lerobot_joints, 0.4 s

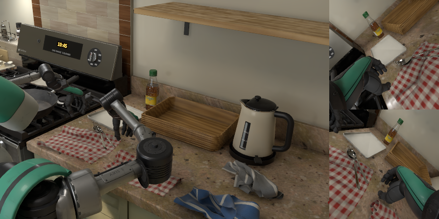R joints 104 27 -85 93 -117 74 -118, 596 -3 987, 0 7 -100, 99 14 1, 28, tips 15 26 124, 21 69 125, 4 69 125, -13 70 122, -28 72 109. L joints 101 58 -81 88 81 -63 20, 632 269 989, 0 -6 -100, -97 22 -1, 33, tips 15 -23 124, 21 -71 125, 4 -71 125, -13 -72 121, -27 -74 110. Torso joints 202. Base. Camera -308 -752 1638, 77 48 -42, 54 -84 4
{"right_j1.pos": 104.2, "right_j2.pos": 27.5, "right_j3.pos": -85.0, "right_j4.pos": 92.7, "right_j5.pos": -116.7, "right_j6.pos": 73.8, "right_j7.pos": -118.3, "right_grip.pos": 29, "right_thumb_x.pos": 15.1, "right_thumb_y.pos": 26.2, "right_thumb_z.pos": 123.9, "right_index_x.pos": 21.1, "right_index_y.pos": 68.5, "right_index_z.pos": 124.8, "right_middle_x.pos": 3.6, "right_middle_y.pos": 69.4, "right_middle_z.pos": 125.4, "right_ring_x.pos": -12.5, "right_ring_y.pos": 69.7, "right_ring_z.pos": 121.8, "right_little_x.pos": -27.6, "right_little_y.pos": 71.6, "right_little_z.pos": 109.1, "left_j1.pos": 101.0, "left_j2.pos": 58.1, "left_j3.pos": -80.6, "left_j4.pos": 88.0, "left_j5.pos": 81.5, "left_j6.pos": -63.4, "left_j7.pos": 19.5, "left_grip.pos": 34, "left_thumb_x.pos": 14.9, "left_thumb_y.pos": -23.1, "left_thumb_z.pos": 124.3, "left_index_x.pos": 21.3, "left_index_y.pos": -71.0, "left_index_z.pos": 125.4, "left_middle_x.pos": 3.9, "left_middle_y.pos": -71.2, "left_middle_z.pos": 125.2, "left_ring_x.pos": -12.6, "left_ring_y.pos": -71.7, "left_ring_z.pos": 121.4, "left_little_x.pos": -27.5, "left_little_y.pos": -73.7, "left_little_z.pos": 109.6, "t1.pos": 202.0, "forward.pos": 0.0, "left.pos": 0.0, "turn_left.pos": 0.0}

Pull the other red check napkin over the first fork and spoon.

{"right_j1.pos": 105.1, "right_j2.pos": 35.6, "right_j3.pos": -83.6, "right_j4.pos": 101.8, "right_j5.pos": -113.6, "right_j6.pos": 76.0, "right_j7.pos": -120.1, "right_grip.pos": 27, "right_thumb_x.pos": 15.0, "right_thumb_y.pos": 26.9, "right_thumb_z.pos": 124.2, "right_index_x.pos": 21.1, "right_index_y.pos": 67.5, "right_index_z.pos": 125.3, "right_middle_x.pos": 3.6, "right_middle_y.pos": 67.1, "right_middle_z.pos": 125.4, "right_ring_x.pos": -12.6, "right_ring_y.pos": 68.5, "right_ring_z.pos": 121.8, "right_little_x.pos": -27.8, "right_little_y.pos": 70.3, "right_little_z.pos": 109.1, "left_j1.pos": 104.1, "left_j2.pos": 57.6, "left_j3.pos": -82.6, "left_j4.pos": 86.7, "left_j5.pos": 87.8, "left_j6.pos": -64.0, "left_j7.pos": 10.8, "left_grip.pos": 50, "left_thumb_x.pos": 14.8, "left_thumb_y.pos": -14.5, "left_thumb_z.pos": 124.3, "left_index_x.pos": 21.3, "left_index_y.pos": -78.7, "left_index_z.pos": 125.4, "left_middle_x.pos": 3.8, "left_middle_y.pos": -79.0, "left_middle_z.pos": 125.2, "left_ring_x.pos": -12.6, "left_ring_y.pos": -79.4, "left_ring_z.pos": 121.4, "left_little_x.pos": -27.5, "left_little_y.pos": -81.3, "left_little_z.pos": 109.6, "t1.pos": 199.5, "forward.pos": 0.0, "left.pos": 0.0, "turn_left.pos": 0.0}
